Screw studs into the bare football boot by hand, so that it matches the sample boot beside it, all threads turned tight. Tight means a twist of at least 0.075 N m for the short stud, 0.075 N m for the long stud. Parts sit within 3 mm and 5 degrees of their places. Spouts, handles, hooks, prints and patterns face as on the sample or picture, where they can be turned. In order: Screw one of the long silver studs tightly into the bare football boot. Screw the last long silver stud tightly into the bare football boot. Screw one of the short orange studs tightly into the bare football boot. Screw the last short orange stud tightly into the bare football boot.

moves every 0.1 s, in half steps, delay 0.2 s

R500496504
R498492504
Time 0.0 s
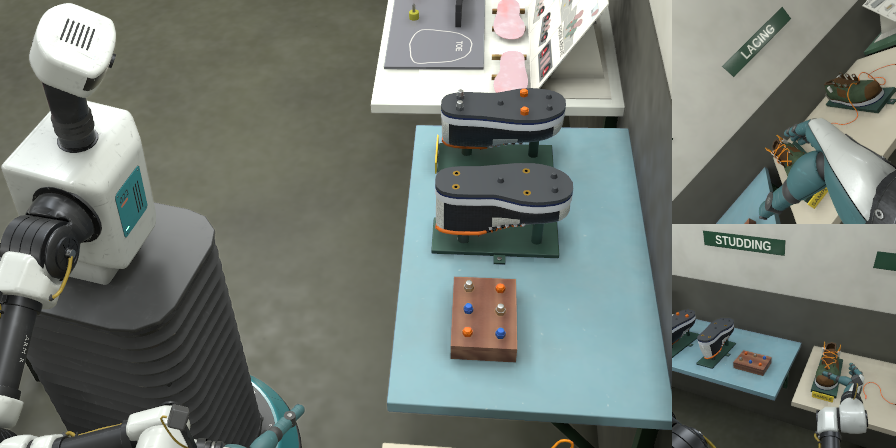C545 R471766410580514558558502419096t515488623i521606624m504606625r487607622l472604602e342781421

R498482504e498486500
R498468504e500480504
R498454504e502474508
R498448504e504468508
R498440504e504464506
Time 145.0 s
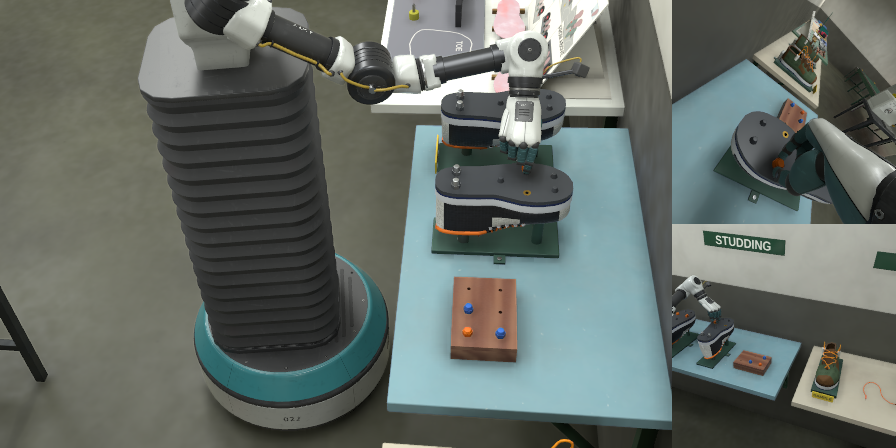C545 R570791573500600500481500402004t515533624i516559625m507545563r490542556l478542551e496753608

R497494503500478500500t500499500i500501500r500499500
R497494503500462500500t500497500i500503500r500499500
R499494501501434499500t499496500i499504500
R499494501501410499500t499494500i499507500m500500502r500499504l501498502
R499496501499396499500t500497500m500499507l501498503
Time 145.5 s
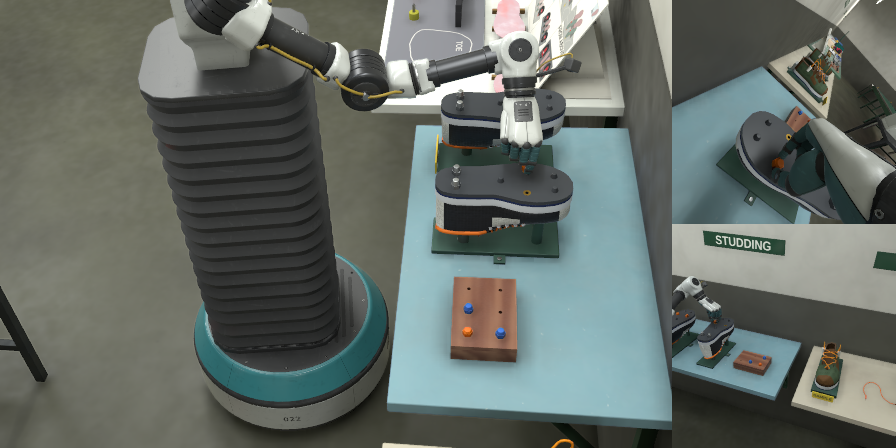C545 R570791573499600501503501400008t515530624i516562626m507545563r490542556l478542551e492757608

R499496501499394499500i500503500m499500505r500499507l500498505
R499496501500394500500m499500502
R499496501500394500500m500500502r500500504l500500502
R499496501500394500500m500501503r500500502l501500502
R499496501500394500500m500501503r500500502
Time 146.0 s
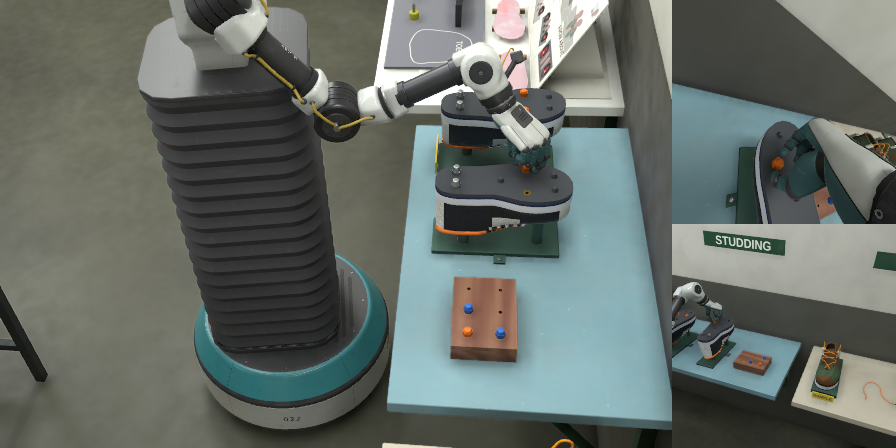C545 R570790573499600500582501443014t515527624i515568626m506544568r490540564l478539556e478770601

R500496503501394499500m500500502l500500502
R498496504501394499500m500500502l500500502
R497496503501394501500
R497496503501392501500m500500502
R499496501501394501500
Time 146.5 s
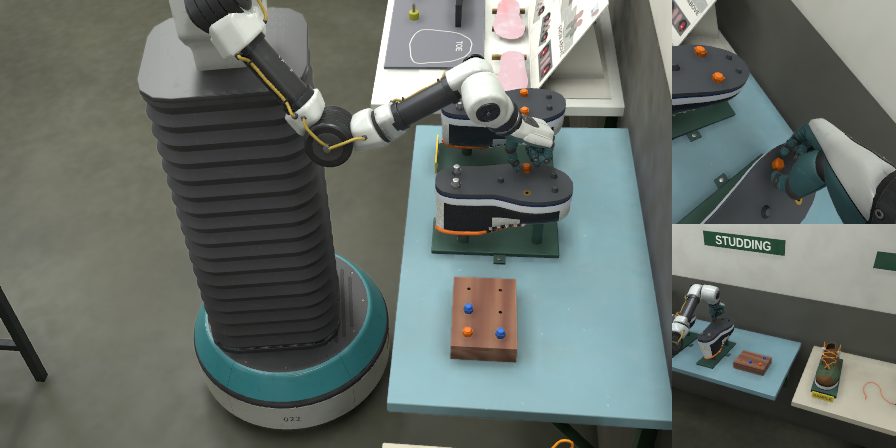C545 R570790573500600499593500536015t515527624i515568626m506544572r490540566l479539559e475769580

R499498501503398500500m500499501
R497496503503412500500
R497496503500428500500
R496498501500438500500
R496498501500452500500
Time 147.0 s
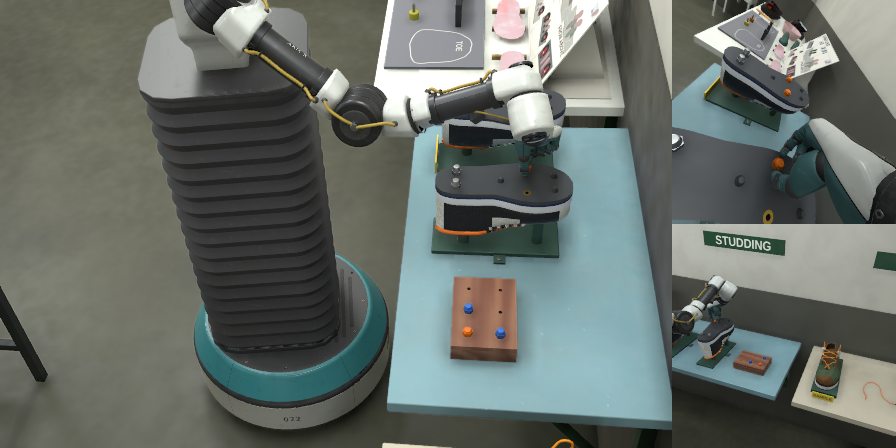C545 R571791573500600500531500595014t515527624i515568626m507544574r490540566l479539560e490753574

R496496501500476500500
R496496504
hold
hold
R497496503499502499500t500504501i500494500
